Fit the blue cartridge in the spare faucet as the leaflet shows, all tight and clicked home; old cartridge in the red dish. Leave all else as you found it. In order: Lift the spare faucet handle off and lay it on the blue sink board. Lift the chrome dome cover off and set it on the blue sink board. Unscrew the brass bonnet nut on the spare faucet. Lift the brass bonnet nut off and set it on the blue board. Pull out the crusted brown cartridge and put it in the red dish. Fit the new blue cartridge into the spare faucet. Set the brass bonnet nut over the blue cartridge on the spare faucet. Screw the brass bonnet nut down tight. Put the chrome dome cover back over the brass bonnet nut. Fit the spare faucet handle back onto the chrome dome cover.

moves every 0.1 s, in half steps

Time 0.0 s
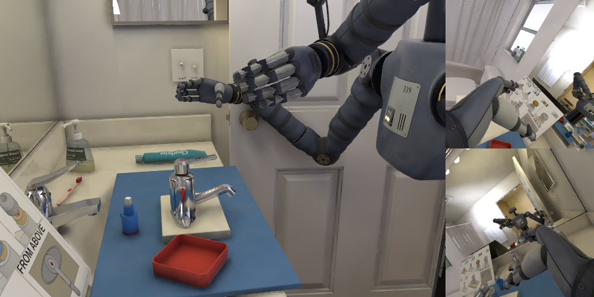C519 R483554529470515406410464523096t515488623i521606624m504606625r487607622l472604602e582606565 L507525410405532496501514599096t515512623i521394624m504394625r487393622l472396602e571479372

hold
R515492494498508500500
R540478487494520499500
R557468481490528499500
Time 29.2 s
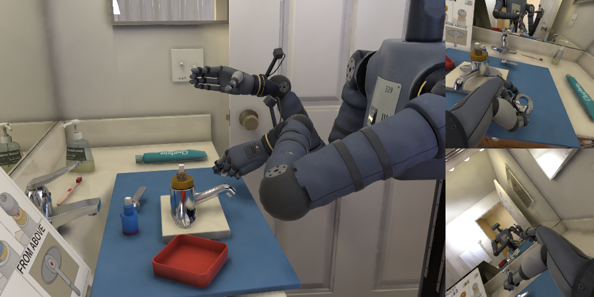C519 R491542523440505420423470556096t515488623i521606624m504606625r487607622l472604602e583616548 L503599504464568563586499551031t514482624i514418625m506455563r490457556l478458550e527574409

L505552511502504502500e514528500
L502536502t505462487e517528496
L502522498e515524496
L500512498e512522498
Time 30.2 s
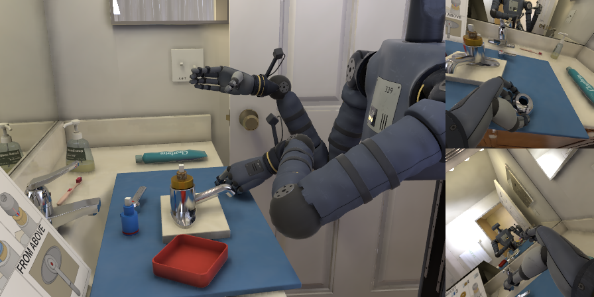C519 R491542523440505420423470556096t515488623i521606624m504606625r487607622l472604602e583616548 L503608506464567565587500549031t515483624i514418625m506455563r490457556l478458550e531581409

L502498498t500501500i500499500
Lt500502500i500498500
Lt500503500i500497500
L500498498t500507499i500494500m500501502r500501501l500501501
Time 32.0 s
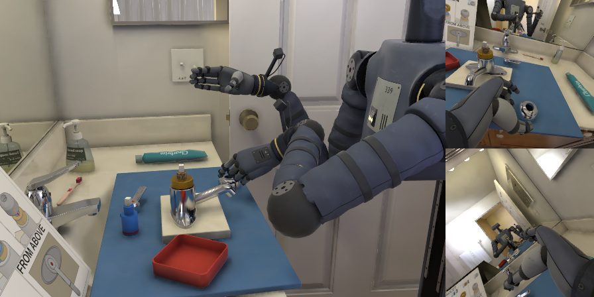C519 R491542523440505420423470556096t515488623i521606624m504606625r487607622l472604602e582616548 L507598499464567565587499549048t515496624i515409626m506457575r490460566l479461559e530578404

Lt500509500i505490500m499490532
Lt500513499i506487499m499462547
Lt500512498i507490498m501441537
Lm501454518
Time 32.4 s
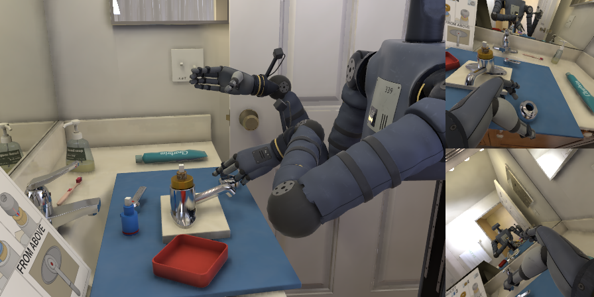C519 R491542523440505420423470556096t515488623i521606624m504606625r487607622l472604602e582616548 L507598499464567565587499549092t515511623i522395625m506412625r490460566l479461559e530578404

Lm501471502
Lm500489500
hold
L498498500t500492502i500506502m500504500
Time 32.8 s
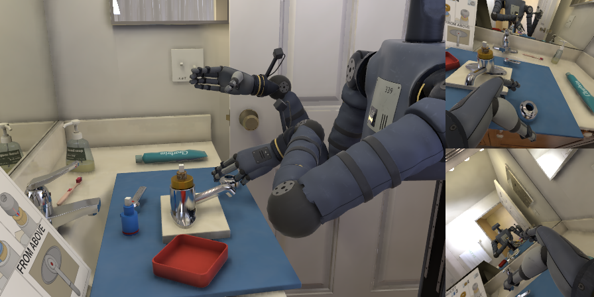C519 R491542523440505420423470556096t515488623i521606624m504606625r487607622l472604602e582616548 L507598499464567565587499549096t515512623i524395624m506394626r490460566l479461559e530578404

L493494491494506499500t500484501i500515501m500511499
L484488480488512498500m500511500
L474480468480518499500t500498500i500504500m501500500
L467476459474524499500t500491500i500503500m500506500r500500499l500500499e485440446
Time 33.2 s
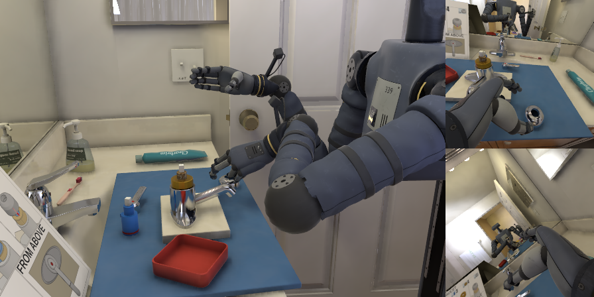C519 R491542523440505420423470556096t515488623i521606624m504606625r487607622l472604602e582616548 L503595494471575560592504540080t515500624i524407626m506403626r490460566l479461559e528573399

L463472457472528498500t500498500i500501500m500503500r499500500l500500501e487434442
L463472457472528498500m500505500r499500500e491434444
L463474457472526498500t500502500m500502500r500500501l500500501e495436449
L461474457472526496500m500502500
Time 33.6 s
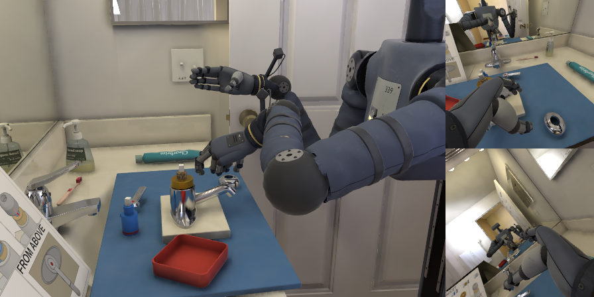C519 R491542523440505420423470556096t515488623i521606624m504606625r487607622l472604602e583616548 L496590484483587547598509519072t515496624i524409626m506409625r490460566l479461560e526559387

L463474457472528496500
L465472457472528498500
L465474459472526498500
L465474459472526498500
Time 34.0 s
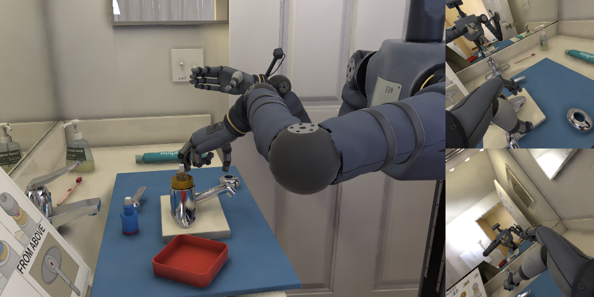C519 R491542523440505420423470556096t515488623i521606624m504606625r487607622l472604602e583616548 L489584474494595530600508497072t515496625i524409626m506409625r490460566l479461560e527547379

L465474459472526498500
L465474459472528498500
L465476459472528498500
Re500500498 L465476459472526498500e505458493
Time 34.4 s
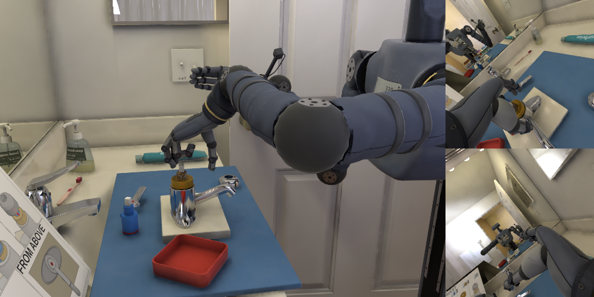C519 R491542523440505420423470556096t515488623i521606624m504606625r487607622l472604602e583616548 L481579464499599511597503475072t515496625i524409626m506409625r490460566l479461560e528538375

L470480466476522499500
L479486473482522500500
L490494485490544499500
L497496494498572500500
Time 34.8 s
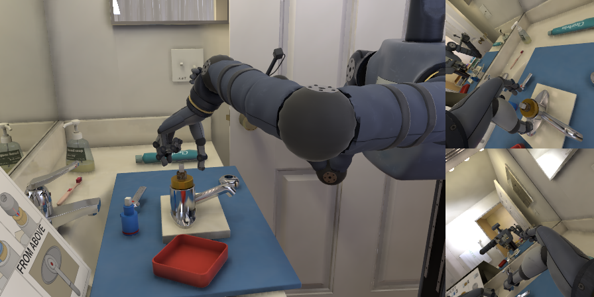C519 R491542523440505420423470556096t515488623i521606624m504606625r487607622l472604602e583616548 L477577459501600499586498449072t515496625i524409626m506409625r490460566l479461560e529533373

L498500498500586500500
L498500500502588500500
L500500502502588500500
L500500502502590500500
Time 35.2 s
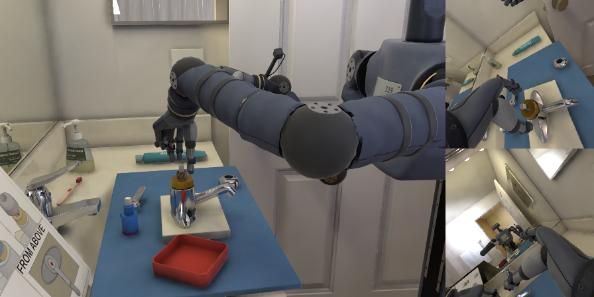C519 R491542523440505420423470556096t515488623i521606624m504606625r487607622l472604602e583616548 L477576459501600499537499407072t515496625i524409626m506409625r490460566l479461560e530539372

L500502500500592500500
L500500500500596500500
L502500500502598500500e468502575
L502500502502592500500
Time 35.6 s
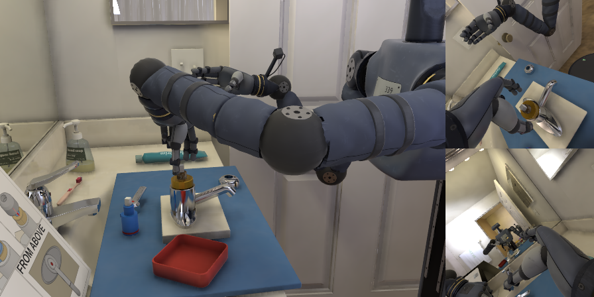C519 R491542523440505420423470556096t515488623i521606624m504606625r487607622l472604602e583616548 L477577459501600500467500405072t515496625i524409626m506409625r490460566l479461560e524542384

L500500500500576500500
L500500500500550500500
L500500500498528502500
hold
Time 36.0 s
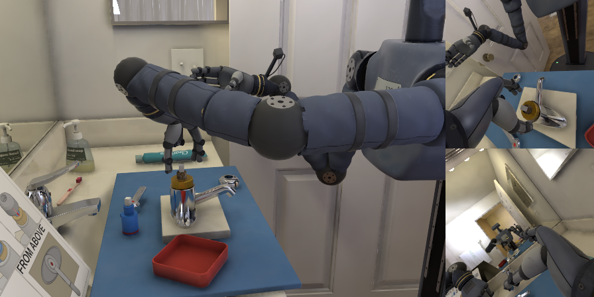C519 R491542523440505420423470556096t515488623i521606624m504606625r487607622l472604602e582616548 L477576459501600500438500421072t515496625i524409626m506409625r490460566l479461560e520541396

hold
hold
L500500498500500500500
hold
hold
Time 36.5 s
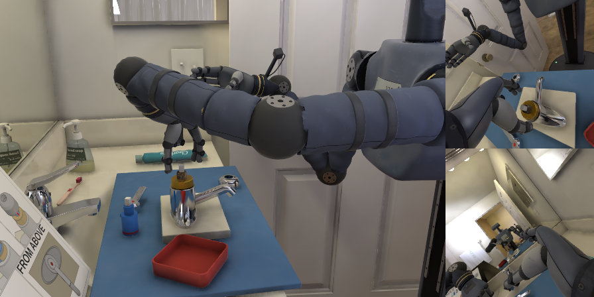C519 R491542523440505420423470556096t515488623i521606624m504606625r487607622l472604602e582616548 L477576459500600500438500422072t515496625i524409626m506409625r490460566l479461560e520541397

L500510498t500499500i500501500m500502500
L499522496t500496500i500504500m500505500
L497530496m500505500
L497532496t500496500i500505500m500505500
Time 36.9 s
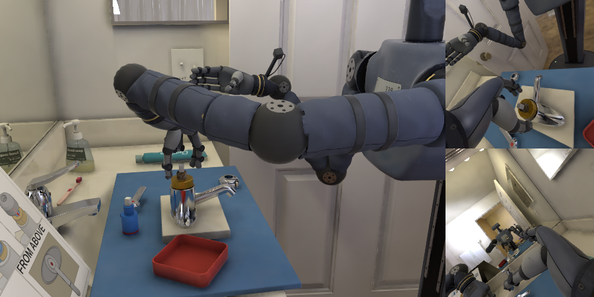C519 R491542523440505420423470556096t515488623i521606624m504606625r487607622l472604602e582616548 L477580458500600500438500422066t515494625i524412625m506413625r490460566l479461560e520543396

L499530496t500496500i500505500m500505500
L500524498t500496500i500505500m500505500
L500516500t500496500i500505500m500505500e500500498
L500510500t500496500i500505500m500505500
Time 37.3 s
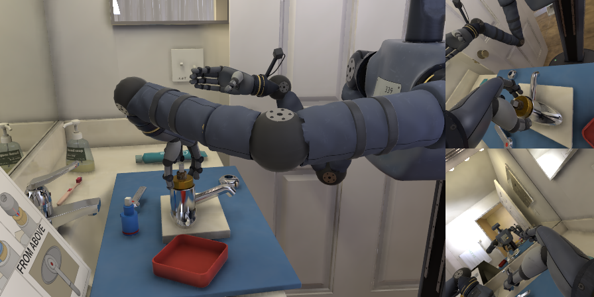C519 R491542523440505420423470556096t515488623i521606624m504606625r487607622l472604602e582616548 L477586458501600500438500422056t515489625i524418626m506419625r490460566l479461560e521545396

L500504500t500496500i500505500m500505500
Lt500496500i500505500m500500499
Lt500496500i500505500m500499500
Lt500496500i500505500
Lt500496500i500500499
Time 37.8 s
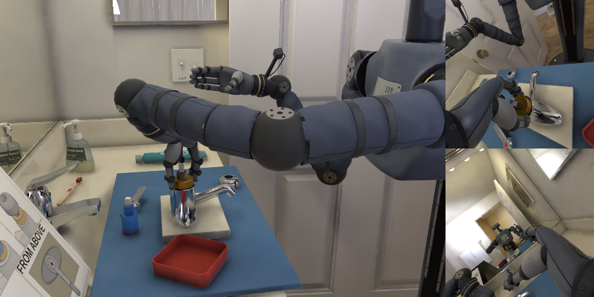C519 R491542523440505420423470556096t515488623i521606624m504606625r487607622l472604602e583616548 L477587458500600500438500422047t515484625i524424626m506420625r490460566l479461560e521545396

L500500500500498500500t500496500i500500499
L500500500500490500500t500495500
L500500500500480500500t500497499i499502500m500502499
L500500500500474500500t500490498i499506500m500506499r500500498l500500498
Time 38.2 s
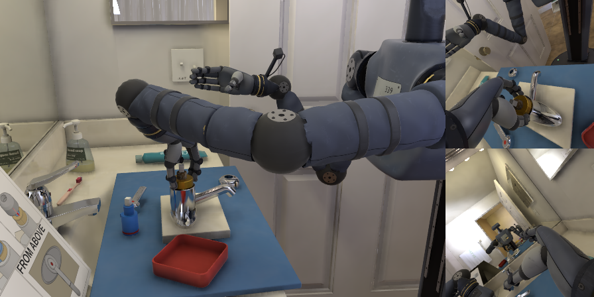C519 R491542523440505420423470556096t515488623i521606624m504606625r487607622l472604602e583616548 L477587458500600500444500417044t515481625i524423625m506420625r490460566l479461560e521546393

L500500500500476500500t501483496i499510499m500509498r500500497l501500497
L500498500500486500500t502481496i499512498m500510498
Lt502481496i499512498m500510498r500500497l501499497
Lr500500497
